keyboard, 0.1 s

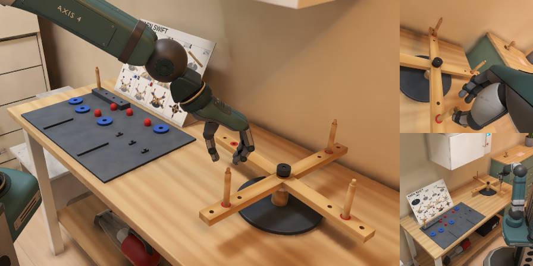R 59 442 687, 0 100 4, 100 0 -6, 26, tips 15 26 125, 24 68 126, 7 67 125. Base. Camera 655, 1 49 87, 100 -1 0

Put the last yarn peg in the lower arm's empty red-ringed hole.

> a11 r2 w19 q2
